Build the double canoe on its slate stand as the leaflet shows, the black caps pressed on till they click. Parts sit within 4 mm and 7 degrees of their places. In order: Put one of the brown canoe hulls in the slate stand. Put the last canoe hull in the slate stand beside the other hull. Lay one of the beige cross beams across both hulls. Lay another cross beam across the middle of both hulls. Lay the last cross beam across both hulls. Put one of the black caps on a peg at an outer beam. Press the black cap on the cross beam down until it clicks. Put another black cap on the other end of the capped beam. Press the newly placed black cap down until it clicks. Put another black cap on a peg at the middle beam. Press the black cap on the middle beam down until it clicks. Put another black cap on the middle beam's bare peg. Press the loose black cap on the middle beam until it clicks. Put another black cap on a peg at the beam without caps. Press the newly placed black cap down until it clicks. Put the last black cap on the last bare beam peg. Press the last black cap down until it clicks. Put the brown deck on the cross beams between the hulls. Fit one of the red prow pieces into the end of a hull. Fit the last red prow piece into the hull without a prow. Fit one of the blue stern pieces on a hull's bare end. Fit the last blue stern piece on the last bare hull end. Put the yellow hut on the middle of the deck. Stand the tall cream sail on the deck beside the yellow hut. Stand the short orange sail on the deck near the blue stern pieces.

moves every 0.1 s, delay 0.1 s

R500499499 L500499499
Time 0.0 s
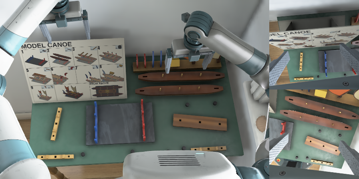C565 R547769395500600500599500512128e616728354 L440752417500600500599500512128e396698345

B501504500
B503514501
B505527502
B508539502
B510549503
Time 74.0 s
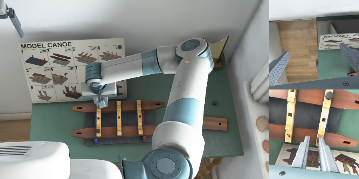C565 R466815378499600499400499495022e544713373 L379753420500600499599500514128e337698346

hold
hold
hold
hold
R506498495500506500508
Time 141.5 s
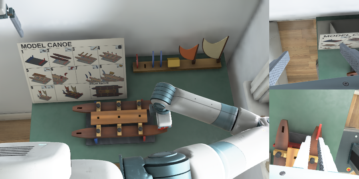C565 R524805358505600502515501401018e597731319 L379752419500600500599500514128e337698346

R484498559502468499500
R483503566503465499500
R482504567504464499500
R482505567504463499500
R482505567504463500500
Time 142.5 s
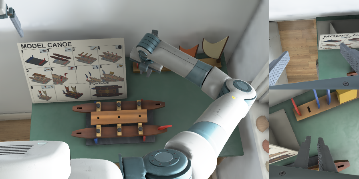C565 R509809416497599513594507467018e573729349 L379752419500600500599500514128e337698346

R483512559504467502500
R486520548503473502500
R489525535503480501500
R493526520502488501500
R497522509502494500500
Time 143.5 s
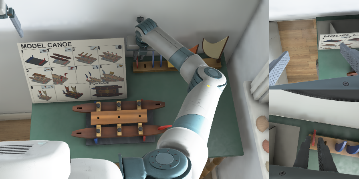C565 R503821437489598513599510506018e556732358 L379752419500600500599500514128e337698346

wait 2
R500506499
R500514499
R500519499
R500517499
R500511499
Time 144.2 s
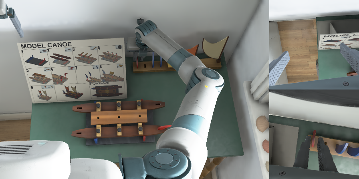C565 R503826437489599513599510506018e553734358 L379752419500600500599500514128e337698346

hold
hold
hold
R500499498500500500482
hold
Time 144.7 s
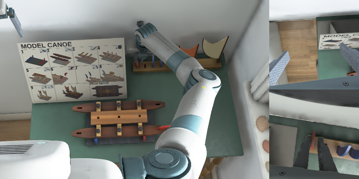C565 R503828437489598513599510506007e552735358 L379752419500600500599500514128e337698346

hold
R500499499
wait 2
R500494499
R500489499
R500485499e504492504
R500484498
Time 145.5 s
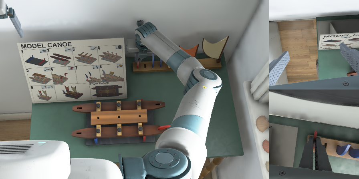C565 R503826437489599513599510506005e553733358 L379753419500600500599500514128e337698346

R502483495500503500500
R504480489500508500500
R509478479500517499500
R515478468501526498500
R519481458500534498500
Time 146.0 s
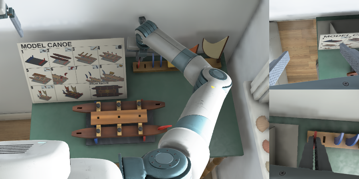C565 R506818431493599516599509489005e563731355 L379752419500600500599500514128e337698346

R522483451500539498500
R523486448500542497500
R523487446499543497500e523505477
R523488446499543497500e520505479
R524488446498543497500
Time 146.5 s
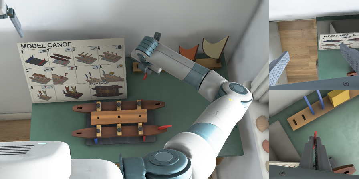C565 R516811409507598516575506434005e576733344 L379752419500600500599500514128e337698346

R524489444498543497500
R523489445497543497500
R521490448497541497500
R518491453497536498500
R514493463498528498500e509502487
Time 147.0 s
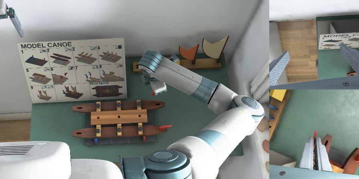C565 R525807387517598506522502402005e583736333 L379752419500600500599500514128e337698346

R510495474498519499500
R505497486499511499500
R502498493
hold
hold
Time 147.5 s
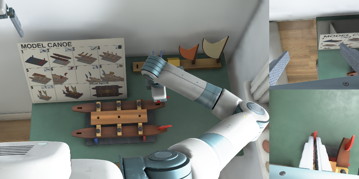C565 R528806380519598501504500400005e585736331 L379752419500600500599500514128e337698346

hold
R499508499501499499500
R500515499
R500518498501499499500
R500514499
R499508499
